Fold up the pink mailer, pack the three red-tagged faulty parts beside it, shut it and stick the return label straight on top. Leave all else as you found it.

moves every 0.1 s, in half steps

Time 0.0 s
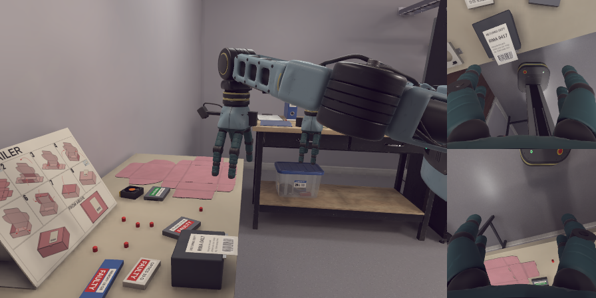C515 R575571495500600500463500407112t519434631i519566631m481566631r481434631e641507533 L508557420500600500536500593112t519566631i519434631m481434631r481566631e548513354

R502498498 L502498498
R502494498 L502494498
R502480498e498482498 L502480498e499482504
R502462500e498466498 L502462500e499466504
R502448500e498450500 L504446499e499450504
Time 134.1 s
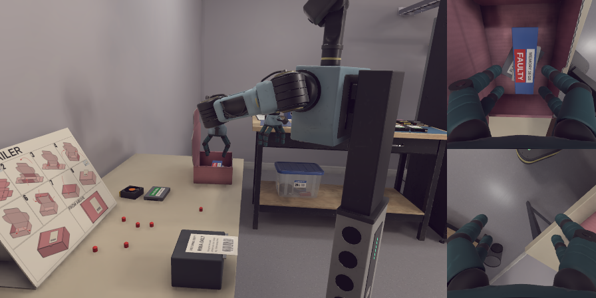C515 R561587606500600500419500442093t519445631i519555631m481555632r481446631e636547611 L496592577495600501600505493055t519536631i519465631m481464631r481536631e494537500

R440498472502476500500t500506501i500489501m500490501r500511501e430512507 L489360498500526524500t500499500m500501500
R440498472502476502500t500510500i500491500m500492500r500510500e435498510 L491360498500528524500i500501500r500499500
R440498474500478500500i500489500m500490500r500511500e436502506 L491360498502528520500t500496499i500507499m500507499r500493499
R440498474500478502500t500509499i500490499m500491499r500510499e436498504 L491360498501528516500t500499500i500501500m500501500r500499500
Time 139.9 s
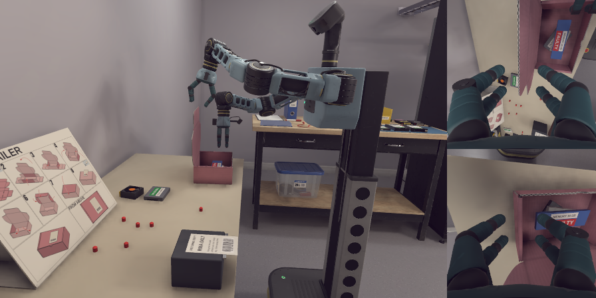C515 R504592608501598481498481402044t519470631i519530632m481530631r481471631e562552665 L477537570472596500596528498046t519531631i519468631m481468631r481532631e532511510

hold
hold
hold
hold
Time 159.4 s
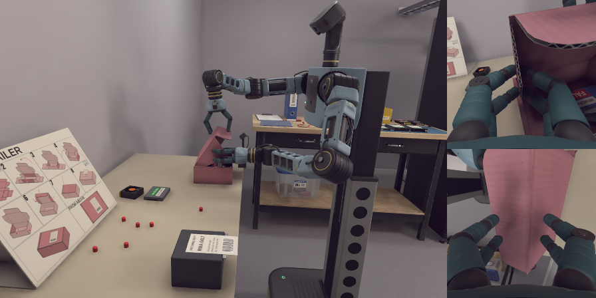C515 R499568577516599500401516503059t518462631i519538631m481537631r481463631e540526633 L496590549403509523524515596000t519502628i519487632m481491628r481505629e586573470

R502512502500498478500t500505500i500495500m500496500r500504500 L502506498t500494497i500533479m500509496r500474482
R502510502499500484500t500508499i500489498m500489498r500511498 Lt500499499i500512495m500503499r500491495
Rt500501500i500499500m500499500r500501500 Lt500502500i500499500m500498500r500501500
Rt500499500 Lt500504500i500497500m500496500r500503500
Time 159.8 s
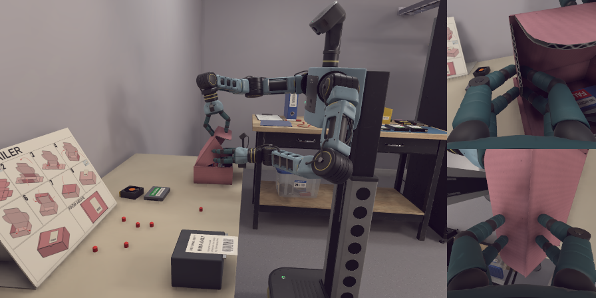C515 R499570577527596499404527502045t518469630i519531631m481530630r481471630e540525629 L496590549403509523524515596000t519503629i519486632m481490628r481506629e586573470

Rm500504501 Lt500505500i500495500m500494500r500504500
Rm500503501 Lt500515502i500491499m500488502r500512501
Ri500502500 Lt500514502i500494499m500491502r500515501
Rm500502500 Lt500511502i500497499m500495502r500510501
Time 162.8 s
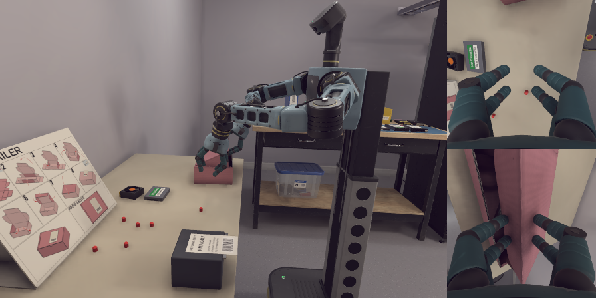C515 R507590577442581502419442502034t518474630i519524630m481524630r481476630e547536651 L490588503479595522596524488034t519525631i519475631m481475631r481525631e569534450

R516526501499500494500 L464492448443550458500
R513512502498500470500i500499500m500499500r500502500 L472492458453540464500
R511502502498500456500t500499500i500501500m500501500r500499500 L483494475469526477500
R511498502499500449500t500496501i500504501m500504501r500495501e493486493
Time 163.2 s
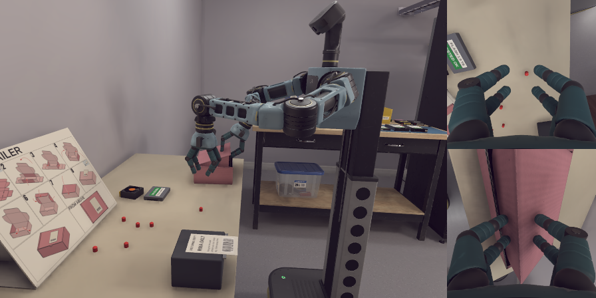C515 R509592577453588502412453502037t518473630i519527630m481527630r481474631e547538651 L486587497499600503594502465034t519525631i519475631m481475631r481525631e556535460

R512496500499500449500t500497501i500503501m500503501r500496501 Le486494511
R512498500499500451500t500494501i500506501m500506501r500494501
R512506500498500456500t500498500i500503500m500503500r500497500
R513520502498500468500t500499500i500502500m500502500 L502500502498500500500
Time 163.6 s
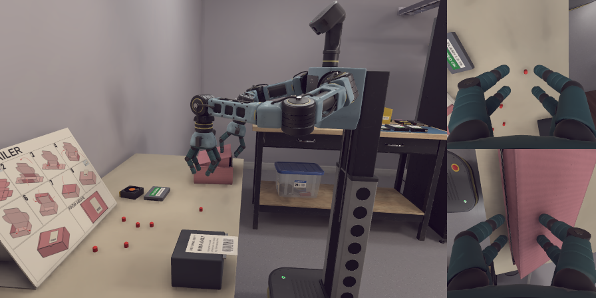C515 R511592577477597501403477503048t518469631i519533631m481533631r481469631e546536650 L486587497500600501593500464034t519525631i519475631m481475631r481525631e554534461

R513536502499500486500t500501500i500501500m500502500r500501500
R511544502499500496500t500502500i500495500m500496500r500505500
R508546501499500496500t500506499i500489498m500490498r500510498
R504536501499500494500t500508498i500485497m500486497r500513497
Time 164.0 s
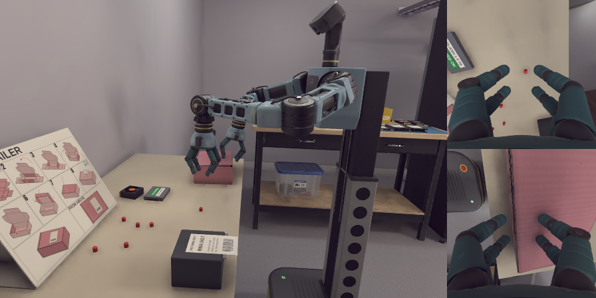C515 R512599576481598501402481503041t518473630i519529631m481529630r481475630e547539649 L486588496500600500593500464034t519525631i519475631m481475631r481525631e554534461

Rt500499500i500498500m500499500r500497500
R507486505t500496501i500503501
R514442510500498498500i500506502
R517420536501494496500m500504501 L502498502
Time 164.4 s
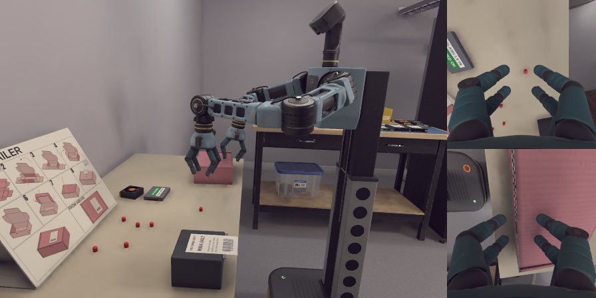C515 R513596577483599500401483502043t518471631i519530631m481529631r481471631e547539649 L486588496500600500593500464034t519525631i519475631m481475631r481525631e554534461

R513422571501490494500t500499500i500502500
R509438604501486492500e533462590
R506452623501484492500r500499500e544464598
R506458631502482491500e553464598
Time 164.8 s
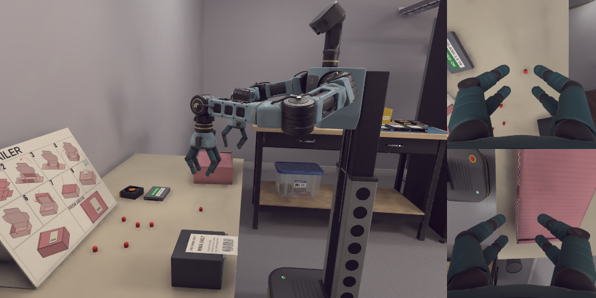C515 R515587589486599499401486496045t518470631i519531631m481530631r481470631e551534661 L486587496500600500593500464034t519525631i519475631m481475631r481525631e554534461

R504460633502482491500m500501500
R504460633502482491500
R504460631502482491500
R504460631502482491500
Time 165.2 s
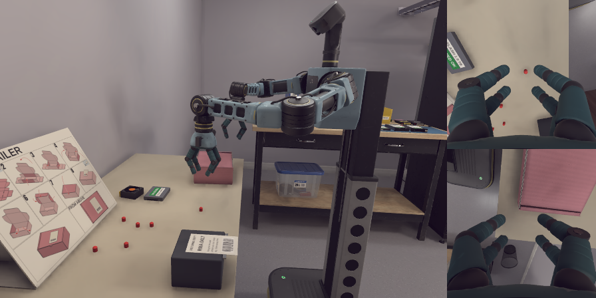C515 R515581612491600499402491485045t518470631i519531631m481531631r481470631e561529675 L486587497500600500593500464034t519525631i519475631m481475631r481525631e554534461

R504460633502482489500t500499500r500499500
R504460633502482489500
R504460633502482489500
R504460631502482491500
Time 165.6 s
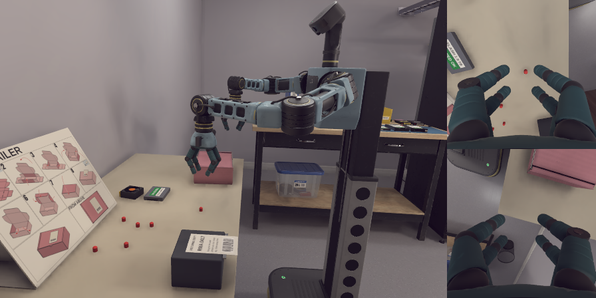C515 R516575632496600499403496475046t518469631i519531631m481531631r481469631e572525685 L486587497500600500593500464034t519525631i519475631m481475631r481525631e554534461

R504460630502482491500e557470534
R505468605503486493500e545480524
R504478568e527488513
R504490532e509496504
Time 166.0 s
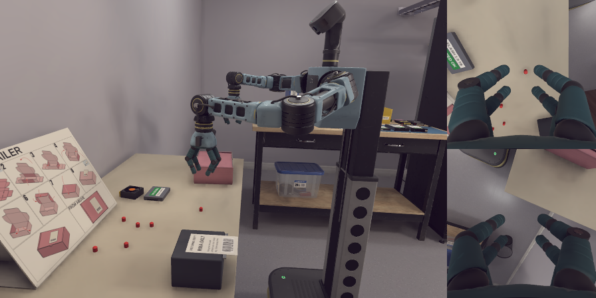C515 R516570648500600499405500468046t518469631i519531631m481531631r481469631e580522689 L486587497500600500593500464034t519525631i519475631m481475631r481525631e554534461

hold
hold
hold
hold
B501499505
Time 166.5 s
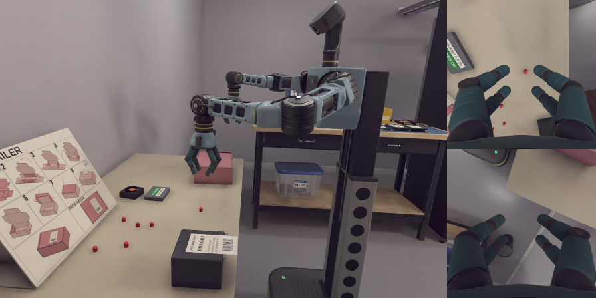C515 R516570648500600500405500468046t518469631i519531631m481531631r481469631e581522690 L486587497500600500593500464034t519525631i519475631m481475631r481525631e554534461

B502495519
B504490538
B506485555
B507483564
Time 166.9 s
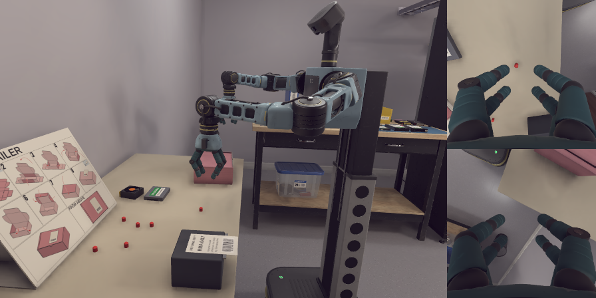C515 R508570642500600500408500460046t518469631i519531631m481531631r481469631e568522689 L492587488500600500596500473034t519525631i519475631m481475631r481525631e563534458

B507482565
B506484559
B505487547
B503493530
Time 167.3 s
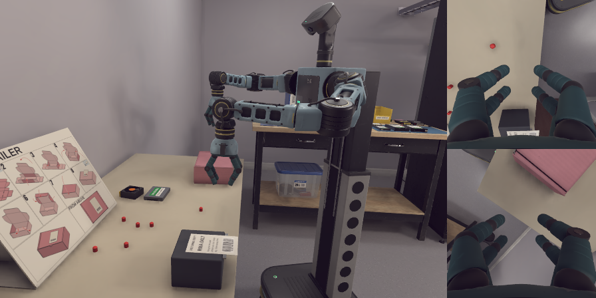C515 R494570629500600500417500445046t518469631i519531631m481531631r481469631e546522685 L505587474500600500599500490034t519525631i519475631m481475631r481525631e580534457

hold
hold
hold
hold
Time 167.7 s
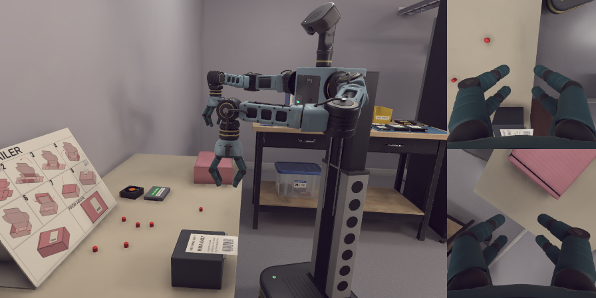C515 R493570626500600500418500443046t518469631i519531631m481531631r481469631e543522684 L507587472500600500600500492034t519525631i519475631m481475631r481525631e582534456

hold
L513500459501500518500
L525502416503500536500
L538502377505498550500
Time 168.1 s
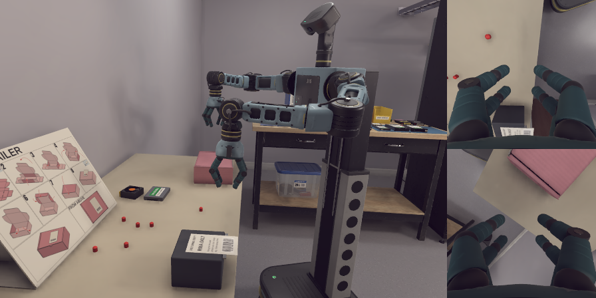C515 R493570626500600500418500443046t518469631i519531631m481531631r481469631e543522684 L507588470496600500600504492034t519525631i519475631m481475631r481525631e587533454

L544502362504500556500
L543502358505500558500
L541502360503500560500
L539502361505498560500
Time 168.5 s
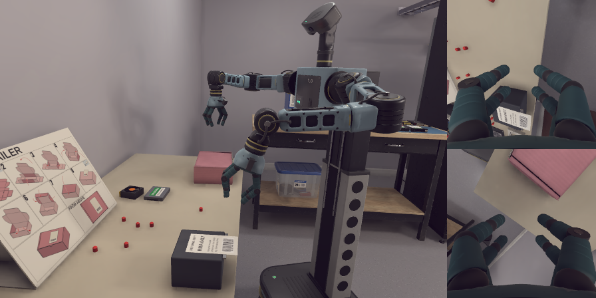C515 R493570626500600500418500443046t518469631i519531631m481531631r481469631e543522684 L513589447464593504593536493034t519525631i519475631m481475631r481525631e609528448

L539502361503498560500
L541502358505498560500
L539502359503496558500
L533500382500496547500
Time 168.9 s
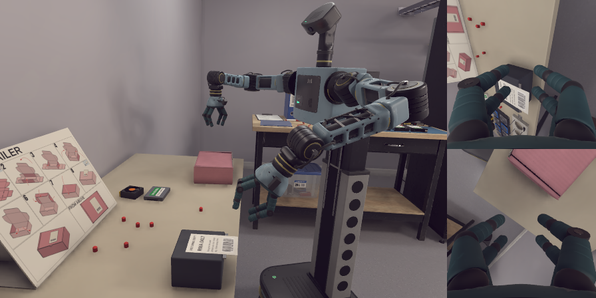C515 R493570626500600500418500443046t518469631i519531631m481531631r481469631e543522684 L518589426437577507577564495034t519525631i519475631m481475631r481525631e620521448

L524500410498494535500
L516498442498496525500
L513500459499498518500
L510500466499500516500
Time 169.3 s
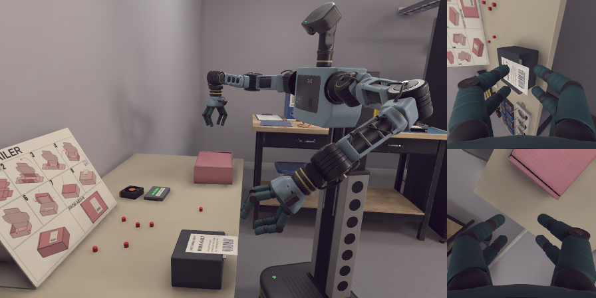C515 R493570626500600500418500443046t518469631i519531631m481531631r481469631e543522684 L520589414425566505566575496034t519525631i519475631m481475631r481525631e621521448

L510500466499500516500
L508500466501500516500
L511500470501500514500
L508498478
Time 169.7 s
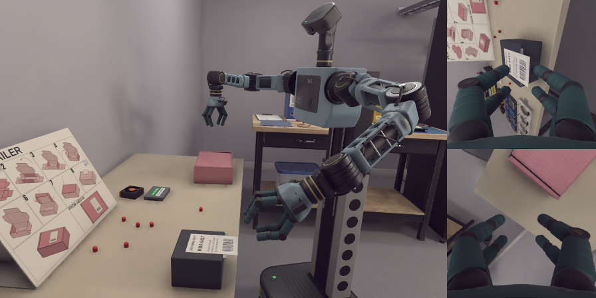C515 R493570626500600500418500443046t518469631i519531631m481531631r481469631e543522684 L522589408420559506559581496034t519525631i519475631m481475631r481525631e620523448

hold
hold
hold
hold
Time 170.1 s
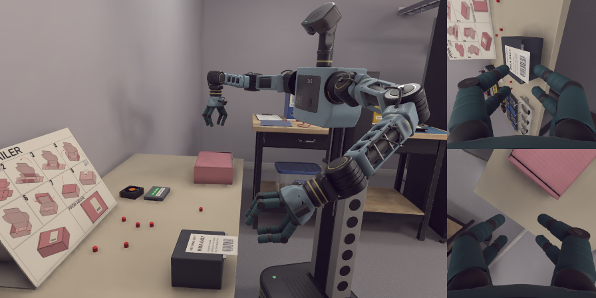C515 R493570626500600500418500443046t518469631i519531631m481531631r481469631e543522684 L522589406418558506557582496034t519525631i519475631m481475631r481525631e620524448

L489506506499502504500e492524503
L488516502499502506500e495546505
L489528498500500510500e496562509
L494532491502498512500
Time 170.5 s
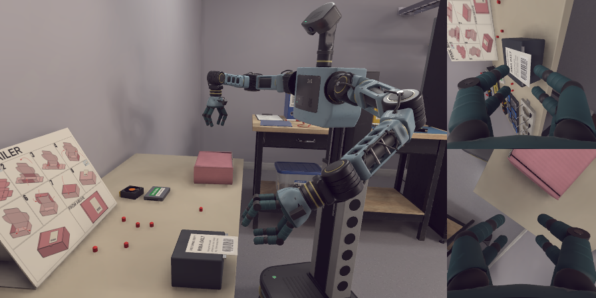C515 R493570626500600500418500443046t518469631i519531631m481531631r481469631e543522684 L520591407417556507556583495034t519525631i519475631m481475631r481525631e619528448

L494532491500498512500
L485534495501500514500
L471540497501500516500e462584525
L457540500501500518500t500499500m500501500e445590531
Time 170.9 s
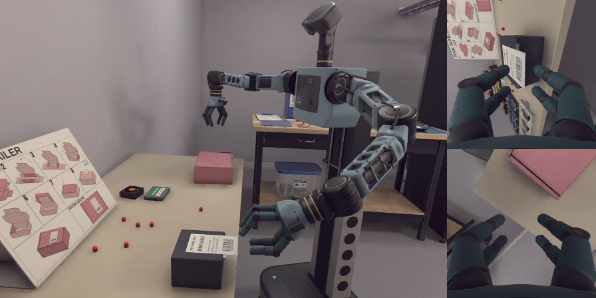C515 R493570626500600500418500443046t518469631i519531631m481531631r481469631e543522684 L519596405414551507550586496034t519525631i519475631m481475631r481525631e616539450

L449532501501498516500e439580532
L454520504e446556526
L469508506e462532515
Le481514508
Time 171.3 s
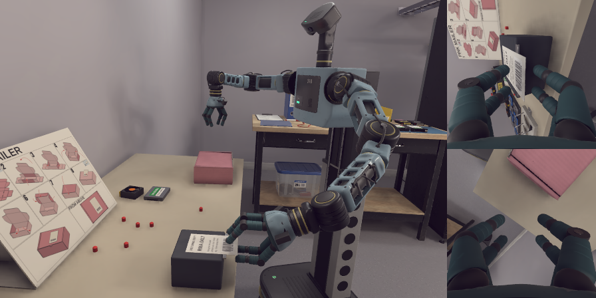C515 R493570626500600500418500443046t518469631i519531631m481531631r481469631e543522684 L511601405410543507543590497033t519524631i519475631m481476631r481525631e608549455

hold
Lt500489500i500511500m500510500r500490500
Lt500488500i500512500m500511500r500489500
Lt500490500i500512500m500511500r500489500
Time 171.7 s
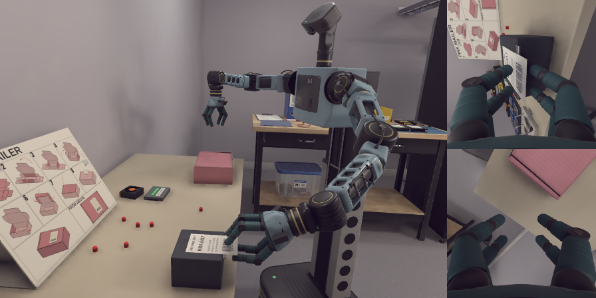C515 R493570626500600500418500443046t518469631i519531631m481531631r481469631e543522684 L510601405410543506543590497018t519516631i519482631m481482631r481518631e607550455

Li500506500m500505500r500496500
L502498502i500503500m500503500r500496500
Lt500496499i500505498m500504499r500496499
Lt500496500i500504500m500503500r500498500
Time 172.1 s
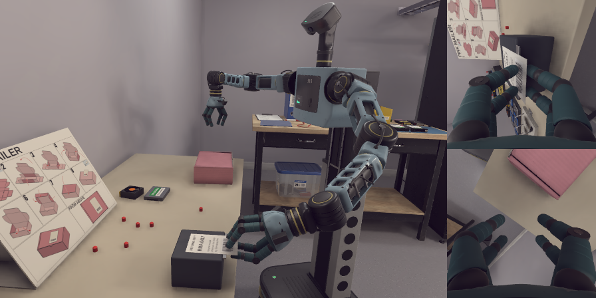C515 R493570626500600500418500443046t518469631i519531631m481531631r481469631e543522684 L510601405410543506543590497008t519512631i519488631m481487631r481513631e607550455

Lt500495500i500505500m500504500r500496500
Lt500496501m500504501r500497501
Lt500496500i500499500m500504500r500496500
Lm500505500r500496500
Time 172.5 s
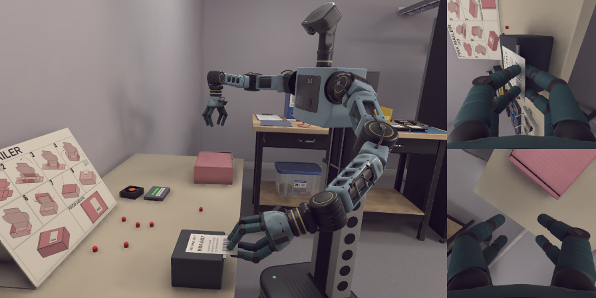C515 R493570626500600500418500443046t518469631i519531631m481531631r481469631e543522684 L510601405410543506543590497000t519507632i519491632m481491631r481509631e608550455

Lt500498499i500500499m500500499r500495500
Lt500495498i500509497m500507497r500495498
Lt500492496i500515494m500513494r500490495
Lt500489494i500519491m500518491r500486492
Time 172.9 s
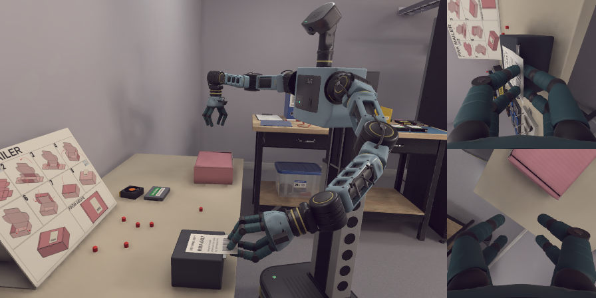C515 R493570626500600500418500443046t518469631i519531631m481531631r481469631e543522684 L510601405410543506543590497000t519506631i519491631m481492631r481507631e608550455

hold
Li500517492
Li500516492m500516492
L500494502499500496500
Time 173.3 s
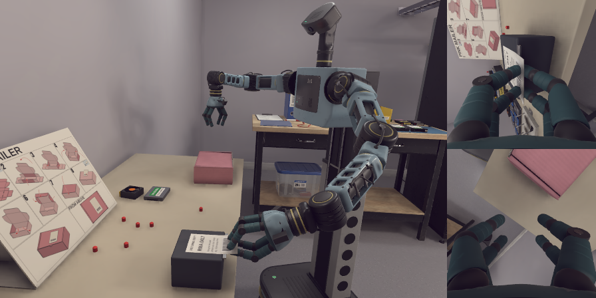C515 R493570626500600500418500443046t518469631i519531631m481531631r481469631e543522684 L510600405410543506543590497000t519505630i519493631m481493631r481506630e607550455

L496478503499502484500
L491462504499502474500
L487448505498500466500
L483440505498500466500
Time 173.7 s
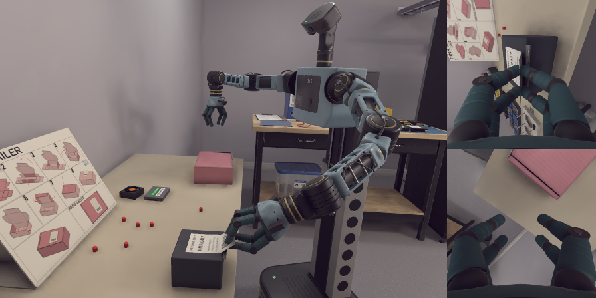C515 R493570626500600500418500443046t518469631i519531631m481531631r481469631e543522684 L508596405416555506554584496000t519504630i519493630m481494630r481505629e608544453

L480432504498500468500
L478424504499500472500
L484410501498498480500
L490402514497498486500
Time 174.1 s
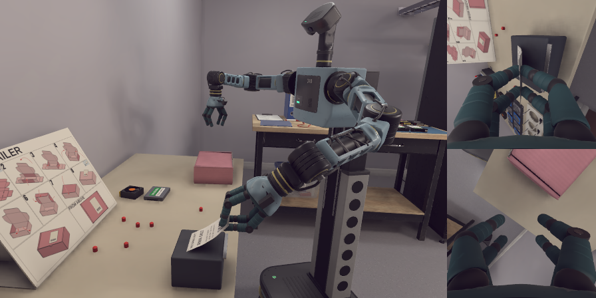C515 R493570626500600500418500443046t518469631i519531631m481531631r481469631e543522684 L505584405425566506566575495000t519504630i519493631m481494630r481505629e606536450

L495402542
L496412578498500498500t500492496i500516492m500516492r500489494
L496430611498500500500
L494450635498500502500
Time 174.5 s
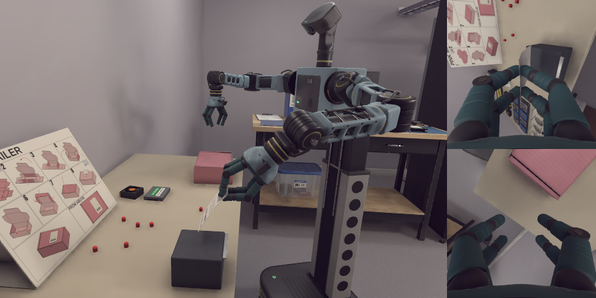C515 R493570626500600500418500443046t518469631i519531631m481531631r481469631e543522684 L504571416426568504567574495000t519504630i519493631m481494630r481505629e612528448

L493464650498500502500
L494474658
L494480658
L495488660500500502500
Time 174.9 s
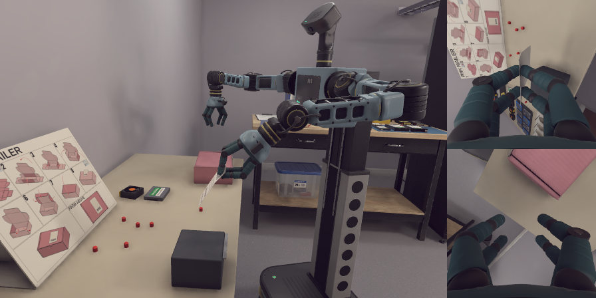C515 R493570626500600500418500443046t518469631i519531631m481531631r481469631e543522684 L503567439426567502567574494000t519504630i519493631m481494630r481506629e619521447

L494496658
L493504658
L494508656
L494508656e462540501
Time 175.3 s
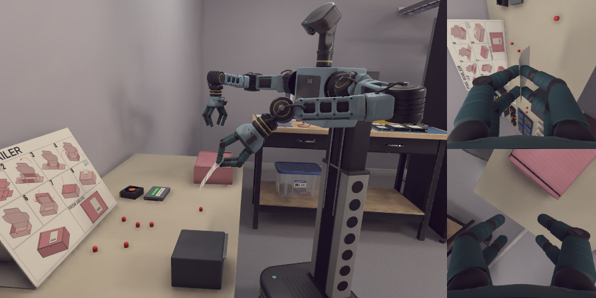C515 R493570626500600500418500443046t518469631i519531631m481531631r481469631e543522684 L502568464426567502567574494000t519504630i519493631m481494630r481506629e618522447

L494508654504500501500
L494506654
L494506654504500501500
L496502653504500501500
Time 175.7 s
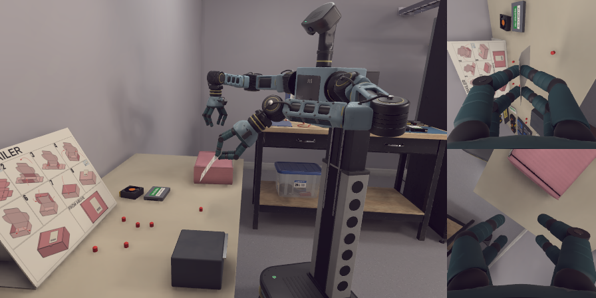C515 R493570626500600500418500443046t518469631i519531631m481531631r481469631e543522684 L500569487426567503567574496000t519504630i519493631m481494630r481506629e610531448

L496498653504500501500
L496494653504500501500
L496492653504500501500e394574556
L496490653e390568567
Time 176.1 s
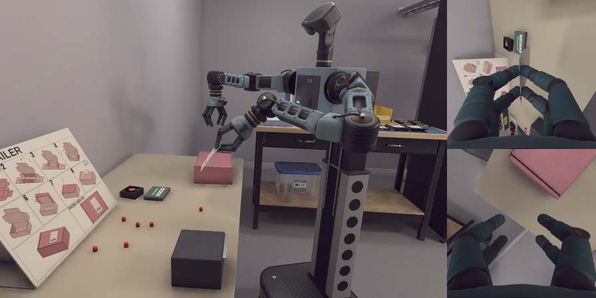C515 R493570626500600500418500443046t518469631i519531631m481531631r481469631e543522684 L499569511426567504567574497000t519504630i519493631m481494630r481506629e596543454

L496488653e387560580
L498488653502498500500e387552592
L498492653e391546602
L498496653e396536611
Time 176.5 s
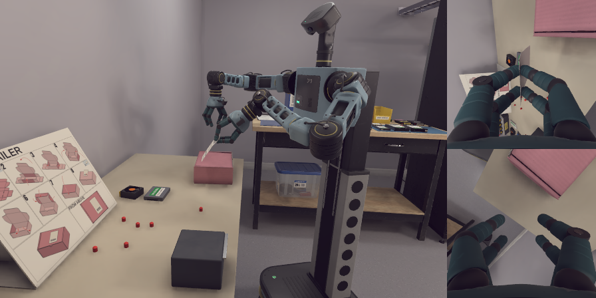C515 R493570626500600500418500443046t518469631i519531631m481531631r481469631e543522684 L498568535426567504567574499000t519504630i519493631m481494630r481506629e578552467

L498502653
L500508653
L499516651500500500500t500492497i500517491r500488494
L499524651
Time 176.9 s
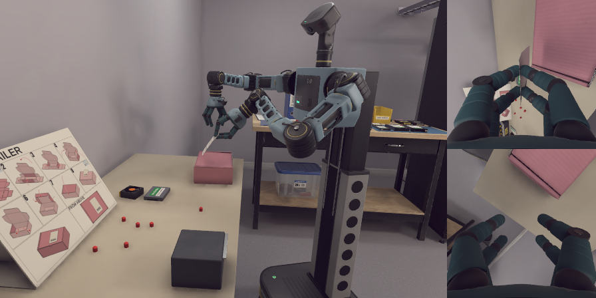C515 R493570627500600500418500443046t518469631i519531631m481531631r481469631e543522684 L497570559426568503568574499000t519504630i519493630m481494630r481506629e564557486

L499532649498498500500e453508631
L501532626e466502612
L503522583
hold
